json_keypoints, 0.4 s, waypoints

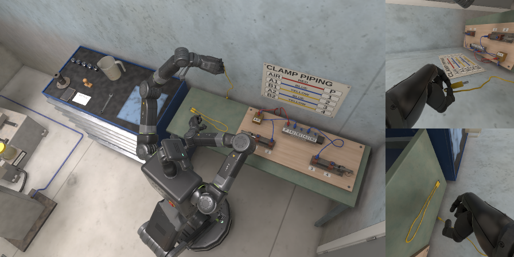R 396 148 121, 78 -13 -62, 17 99 0, 11, tips 18 28 106, 17 66 108, 7 44 74, -10 40 66, -21 39 60. L 569 115 488, 77 0 -64, 0 100 0, 0, tips 17 -39 106, 19 -52 109, 6 -45 62, -10 -43 56, -22 -42 50. Base. Camera -91 -534 1594, 25 42 -87, 66 -73 -16
{"right": {"points": [302.8, 164.5, 194.5, 393.3, 133.0, 120.5, 398.6, 163.7, 120.5], "thumb": [17.6, 28.5, 106.5], "index": [17.3, 65.7, 108.1], "middle": [6.6, 43.6, 74.1], "ring": [-9.6, 39.9, 66.1], "little": [-21.2, 38.7, 59.7]}, "left": {"points": [476.8, 114.4, 565.1, 568.8, 124.6, 488.2, 568.8, 104.6, 488.1], "thumb": [17.3, -38.6, 105.6], "index": [19.3, -51.8, 108.6], "middle": [6.2, -45.1, 62.4], "ring": [-10.2, -42.7, 55.8], "little": [-21.8, -41.7, 50.4]}, "base": [0.0, 0.0, 0.000]}

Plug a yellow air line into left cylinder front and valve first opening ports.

{"right": {"points": [302.8, 164.6, 194.5, 393.2, 132.9, 120.5, 398.6, 163.9, 120.5], "thumb": [17.5, 28.6, 106.4], "index": [17.2, 66.3, 108.1], "middle": [6.6, 43.6, 74.2], "ring": [-9.7, 39.9, 65.6], "little": [-20.7, 38.7, 59.1]}, "left": {"points": [460.4, 116.5, 547.2, 552.5, 126.9, 470.3, 552.5, 106.9, 470.2], "thumb": [18.7, -49.3, 99.9], "index": [21.2, -40.3, 100.7], "middle": [6.2, -44.3, 63.1], "ring": [-10.4, -42.9, 55.5], "little": [-21.1, -41.0, 51.1]}}
